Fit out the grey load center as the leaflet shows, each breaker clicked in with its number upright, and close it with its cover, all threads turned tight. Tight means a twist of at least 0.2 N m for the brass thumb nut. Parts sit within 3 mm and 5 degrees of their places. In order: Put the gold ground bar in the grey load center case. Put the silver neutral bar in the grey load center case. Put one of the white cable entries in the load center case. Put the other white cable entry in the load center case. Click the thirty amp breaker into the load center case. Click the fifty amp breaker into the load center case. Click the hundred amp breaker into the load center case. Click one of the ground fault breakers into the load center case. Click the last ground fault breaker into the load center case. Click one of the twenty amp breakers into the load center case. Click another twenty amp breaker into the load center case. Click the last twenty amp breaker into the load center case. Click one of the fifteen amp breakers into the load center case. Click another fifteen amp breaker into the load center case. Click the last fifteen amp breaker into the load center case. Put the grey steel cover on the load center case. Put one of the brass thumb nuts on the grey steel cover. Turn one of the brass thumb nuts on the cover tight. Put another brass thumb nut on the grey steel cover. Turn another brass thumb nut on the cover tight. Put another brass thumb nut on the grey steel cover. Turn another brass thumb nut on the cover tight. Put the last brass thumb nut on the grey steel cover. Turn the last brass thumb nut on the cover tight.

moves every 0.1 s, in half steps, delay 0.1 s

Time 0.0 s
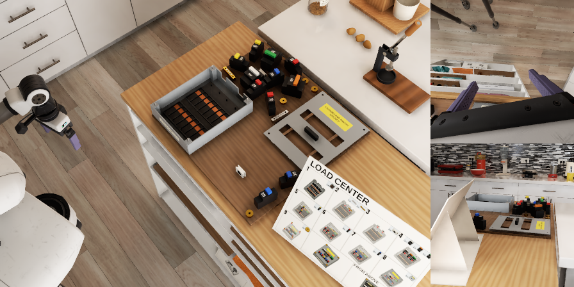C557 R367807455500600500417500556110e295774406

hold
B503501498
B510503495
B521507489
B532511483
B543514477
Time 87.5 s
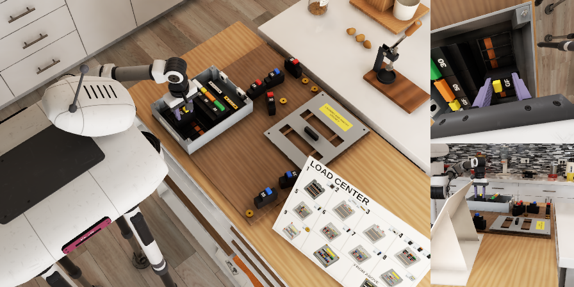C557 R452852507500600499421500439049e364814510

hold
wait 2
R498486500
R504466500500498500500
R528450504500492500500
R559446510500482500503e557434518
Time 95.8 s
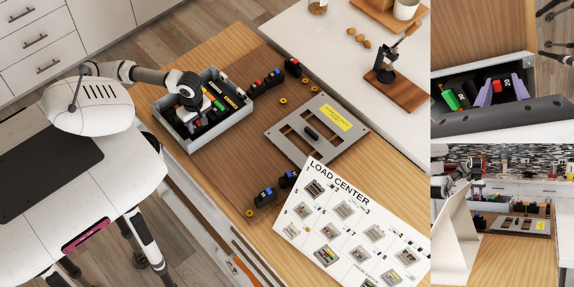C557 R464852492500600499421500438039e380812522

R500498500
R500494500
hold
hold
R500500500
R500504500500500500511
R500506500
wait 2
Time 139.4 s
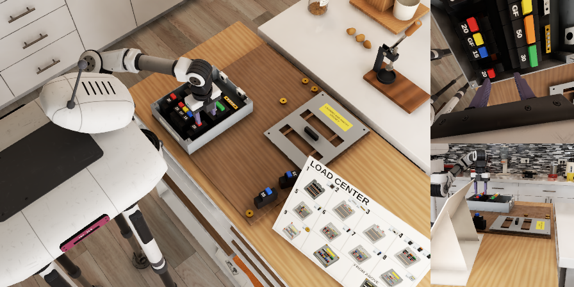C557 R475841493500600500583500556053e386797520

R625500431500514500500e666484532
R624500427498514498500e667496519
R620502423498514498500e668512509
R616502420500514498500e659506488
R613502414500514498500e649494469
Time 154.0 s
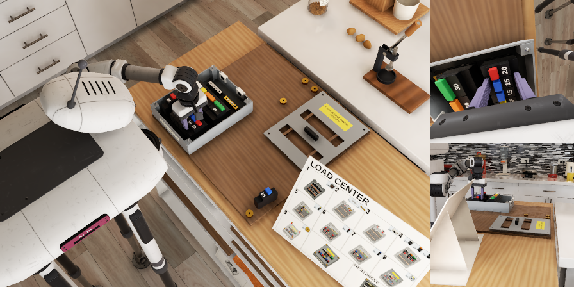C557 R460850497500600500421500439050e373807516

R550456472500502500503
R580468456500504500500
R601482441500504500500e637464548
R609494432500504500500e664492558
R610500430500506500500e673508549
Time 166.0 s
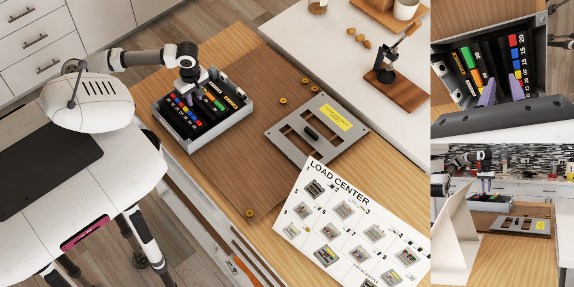C557 R466840512500600500421500439028e377797514

R641502464e656502562
R641500462e661508548
R641502464e654500528
R641502464e648498511
R639500464e652516503
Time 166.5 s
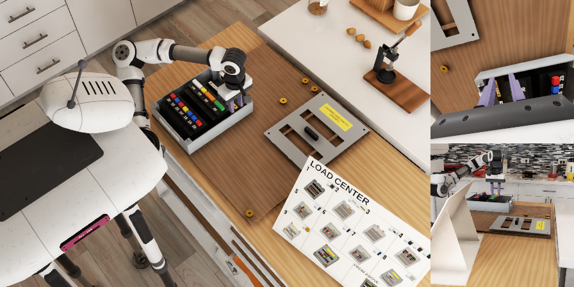C557 R501841503500600500421500439028e416796529

R639502464e651520491
R641504464
R641502466
R641504466
R635512468
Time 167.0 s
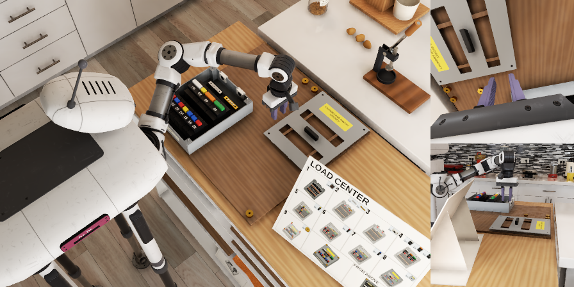C557 R537840494500600500421500439028e453798524

R612530472
R582548480
R547554491
R522546500
R506528500
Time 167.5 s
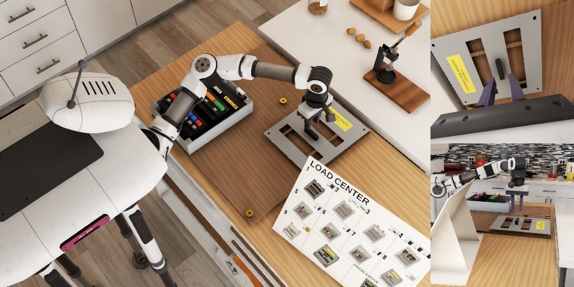C557 R562848487500600500421500439028e476803514

hold
hold
R500500502
R500502502
R500514502
R500528502
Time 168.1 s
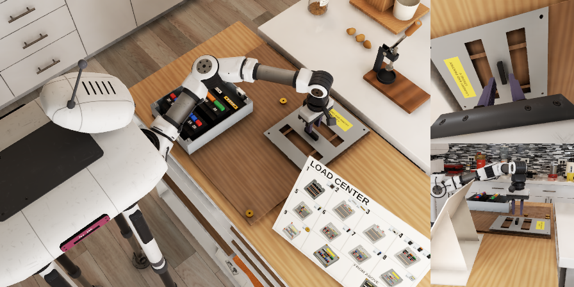C557 R562852488500600500421500439028e477805514

R500542500
R500550500
R500544500
R500530502
hold
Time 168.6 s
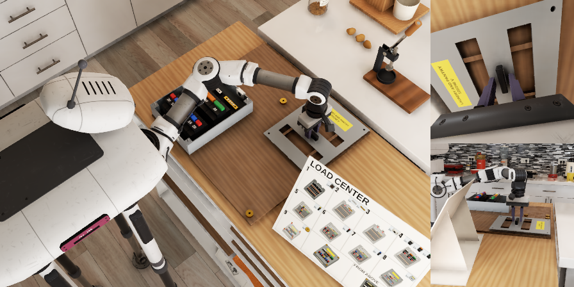C557 R562862488500600500421500439028e477809516

R500504500
hold
hold
R500500500500500502472
hold
hold
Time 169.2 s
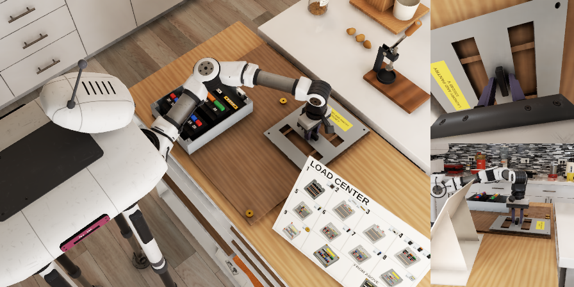C557 R562863488500600500421500439028e477810516

hold
hold
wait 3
R500492500
R500480500
R496454500
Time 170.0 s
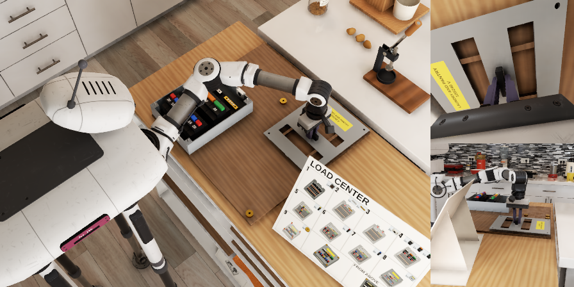C557 R562863488499600500421499439014e477810516

R490430501500500498500
R467408510
R443402518
R410418525
R387442532
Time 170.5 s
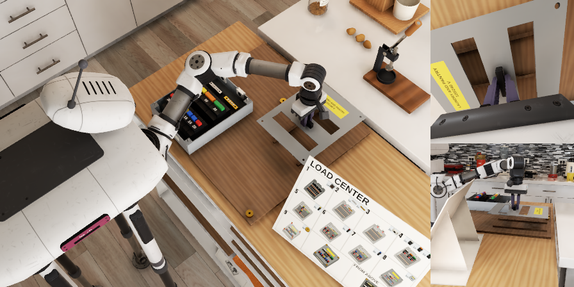C557 R556846490500600499421499439014e471802517

R371470536
R367486536
R365496536
R365496538
R365498538
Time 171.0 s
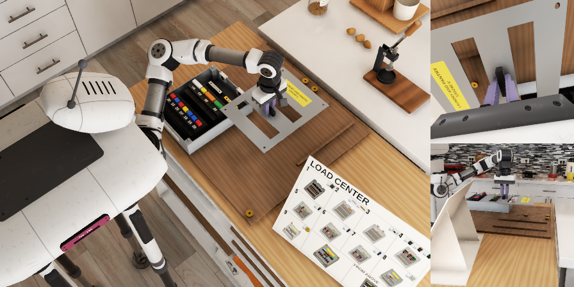C557 R522839499500600500421500439014e441797528

R365498538
R365498538
R365498538
R365498536502500500500e357526477
R367498536e353510457
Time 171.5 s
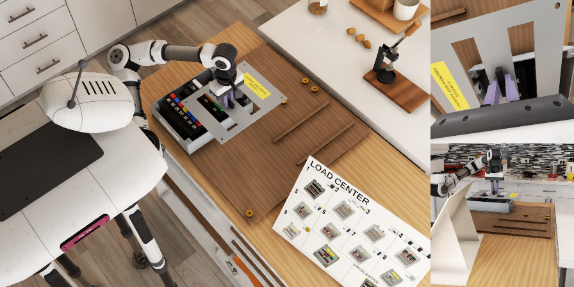C557 R488839508500600500421500439014e407803530

R381502531e368502446
R402506527e390494442
R432514519e423500454
R459516513e452506472
R482512505
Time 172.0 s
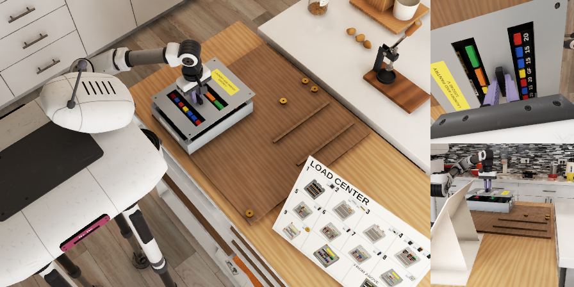C557 R463841514500600500421500439014e377804518

hold
R500498500
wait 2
R500500500
R500504498
R500508498
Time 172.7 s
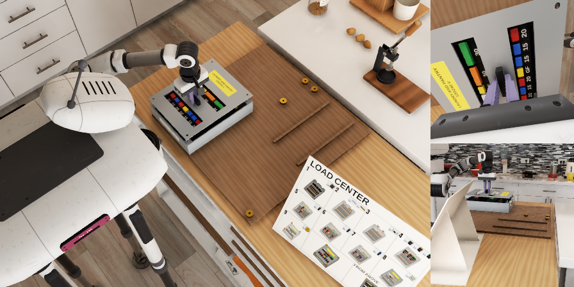C557 R462843515500600500421500439014e374806517

R500512500
R500512500
R500514500
R500514500
R500512500
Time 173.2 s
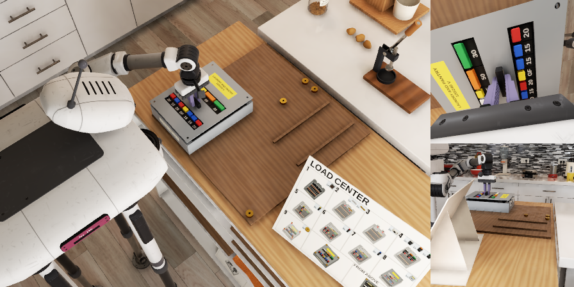C557 R462846515500600500421500439014e374807517

R500506500
hold
hold
hold
R500502500
R500506500
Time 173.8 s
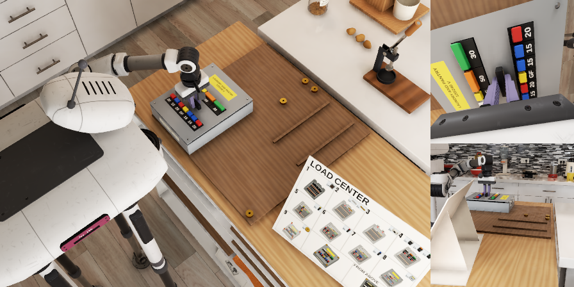C557 R462848515500600500421500439014e374808517

R500508500
R500506500
R500504500
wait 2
R500502500500500500511
hold
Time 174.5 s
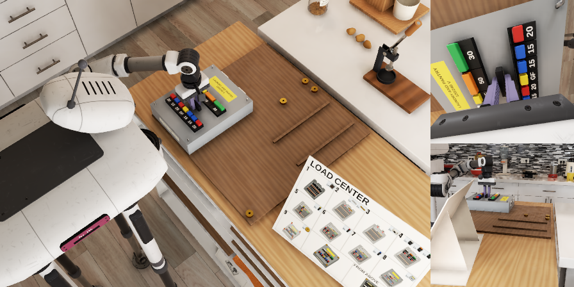C557 R462850515500600500421500439014e373809517

hold
hold
hold
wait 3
R500490500
R500482500
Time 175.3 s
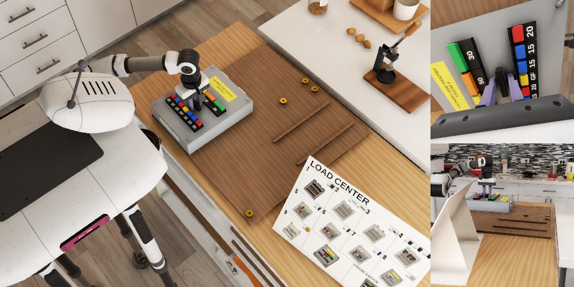C557 R462851515500600500421500439025e373810518

R500470500
R508464501500498500505
R543462513500490500500
R584470528500480500509
R617484539500468500500
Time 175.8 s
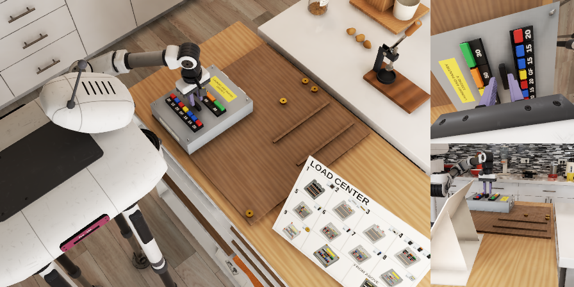C557 R463844515500600500422500438025e377805518

R631494544500456498505
R637498546500446498500e633486540
R641500547502440498500e638494532
R641502547502438500500
R641500547502438498500e638498510
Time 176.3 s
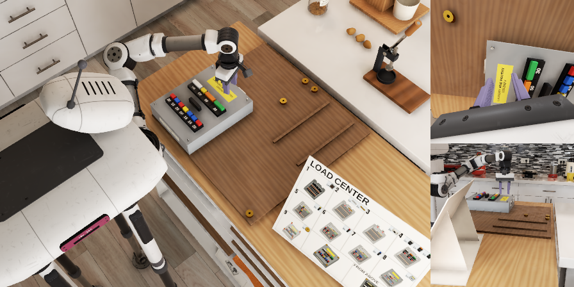C557 R497841527499600499453499412039e408797528

R639500546500438498500e640518508
R639504546500436498500e643520497
R641504547502436498500
R637502546502438498500
R625506543502444498500
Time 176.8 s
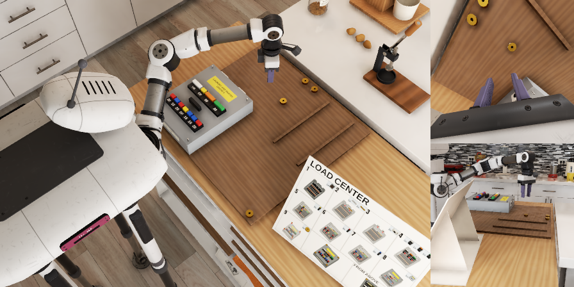C557 R532841539499600499506499400039e445799528

R611512538502450498500
R598522533502452498500
R580544526502452498500
R557560520502454500500
R531560514502462500500
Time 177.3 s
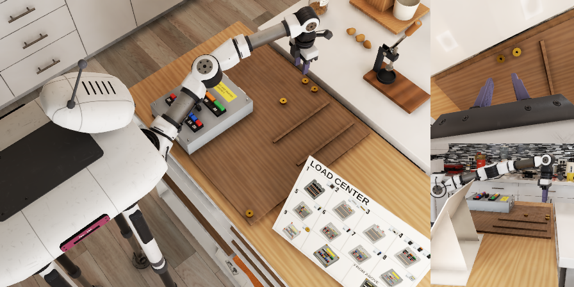C557 R559845547500600499549499413039e478806514

R514544507502474500500
R504524504502488498500
hold
hold
hold
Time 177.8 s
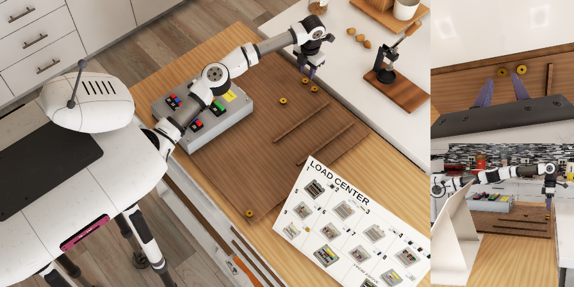C557 R564854549500600500565500424039e483811512

R500512500
R500528500
R500546502
R502552502
R500544500
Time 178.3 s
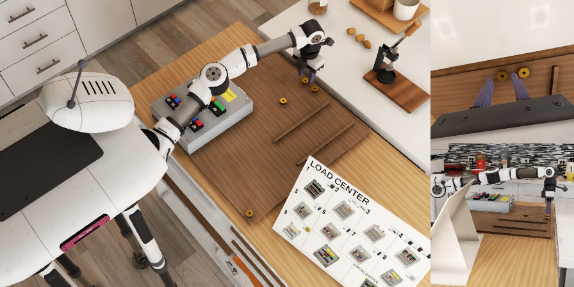C557 R564859549500600500565500424039e481813514

R500528500
R500512500
R500506500
hold
hold
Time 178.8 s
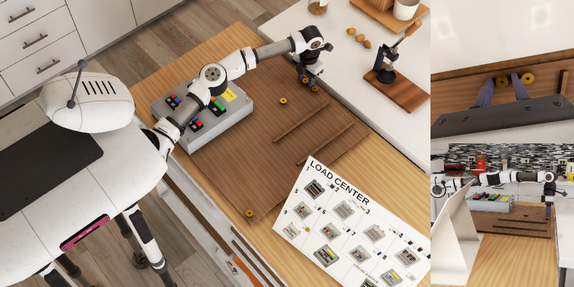C557 R564866549500600500565500424039e480816516

R500498500500500500461
hold
hold
hold
hold
hold
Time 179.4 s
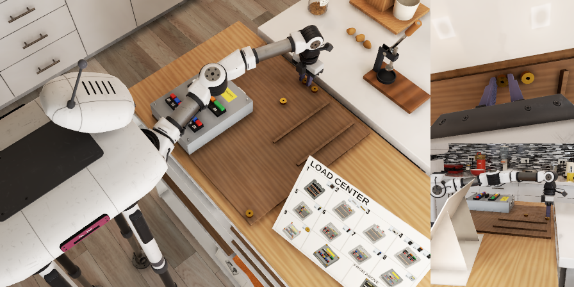C557 R564866550500600500565500424024e480816516

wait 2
R498478500500486500500
R494450502500470500500
R482420503500452500500
R464406503500440500500
R433404507500428500500e432432525
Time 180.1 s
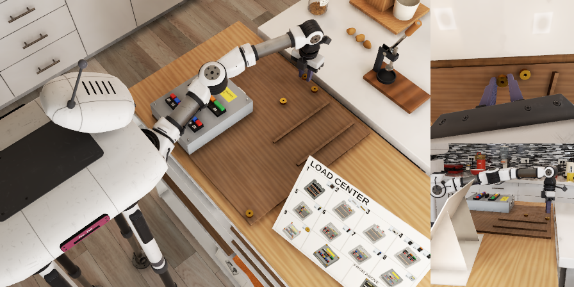C557 R562857550500600500578500438023e480812515

R403414511500420500500e397428538
R377438515498414500500e368434546
R364464516498414502500e356456543
R358486515498414502500e354480543
R356496515498414502500e355502537
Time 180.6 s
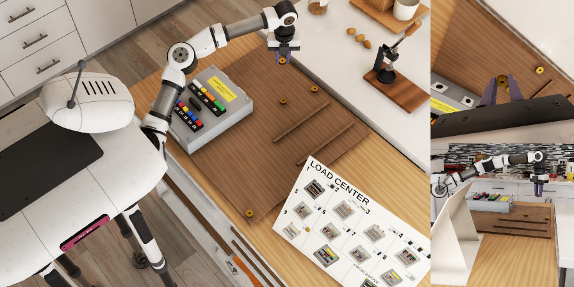C557 R537839552501600501600499503023e453796524

R354500517498414500500e356504525
R356500517498414500500e361506512
R356500515498414500500e366498496
R360502516498416502500e373504488
R375504515498422502500e389514488
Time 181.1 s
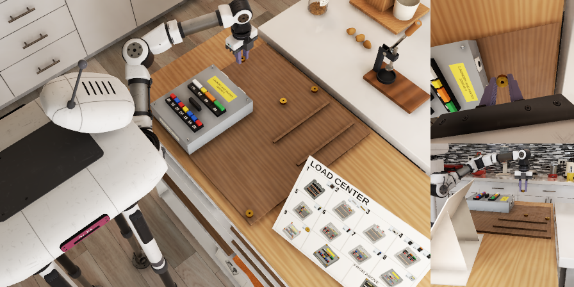C557 R501838556500600500571499571023e417796528

R397510512498430500500
R427516509498444500500
R454520505498460500500
R480514501500478502500
hold
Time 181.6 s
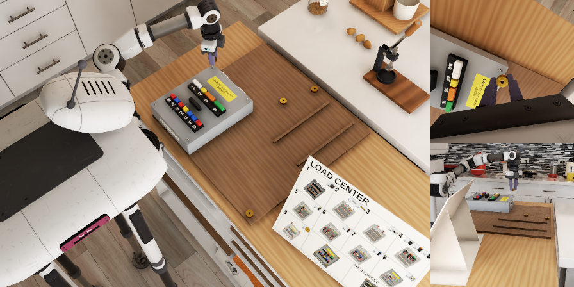C557 R479840558500600499525500597023e396797524

R500500500
hold
hold
R500502500500502498500
R500508500
R500520500
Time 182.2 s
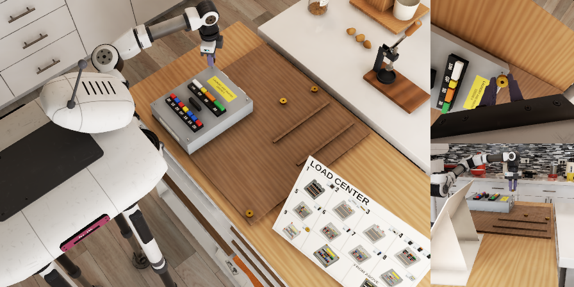C557 R477842558500600500520500598023e395797524

R502528500
R502526500
R500520502
R498516502
R500514500
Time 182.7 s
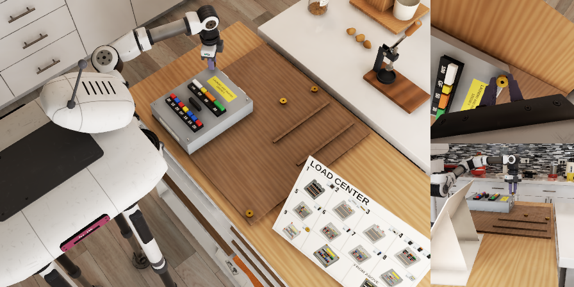C557 R477847559500600500520500598023e394799525

hold
hold
R500504500500550500500
R500504500500600500500
R500504500500626500500e501540516
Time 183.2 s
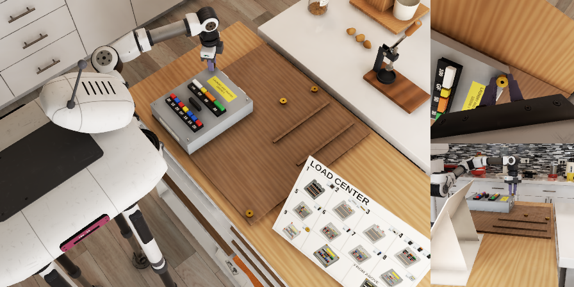C557 R477849559500600500522500598023e394800525

R500504500500628500500
R500504500500628500500
R500504500500628500500
R500504500500628500500e502510504
R500504500500628502500
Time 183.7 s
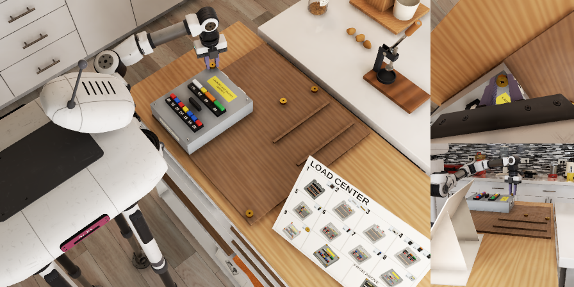C557 R477849559500600500599500516023e394809528

R500504500500628502500e502512504
R500504500500628502500e498496498
R498504500500628500500
R498504500500628502500e498496498
R498504500500628502500e498496498
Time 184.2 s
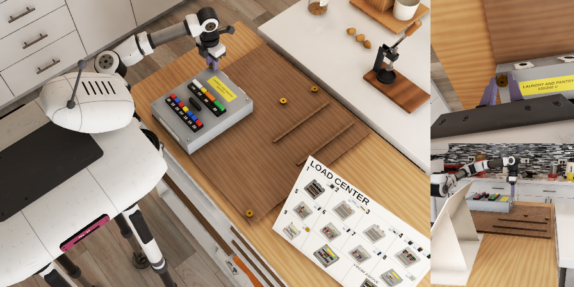C557 R477849559500600500558500419023e394809528

R498504500500628502500
R498504500500628502500e500500500
R498504500500628502500e500498500
R498504500500628502500
R498504502500628502500e500500500
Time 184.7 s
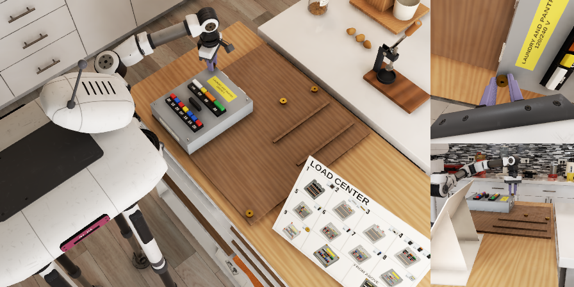C557 R477849558500600500463500407023e394809528

R498504502498628502500e498498498
R500504502500628502500e500500500
R500504502500628502500e502498500
R500504502500628500500
R500504502500628500500
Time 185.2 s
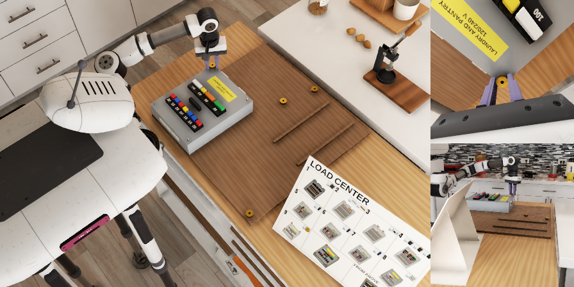C557 R477849558500600500400500493023e394809528

R500504502500620502510
R500504502500578500500
R500504502500534500500
hold
R500500500500492500500
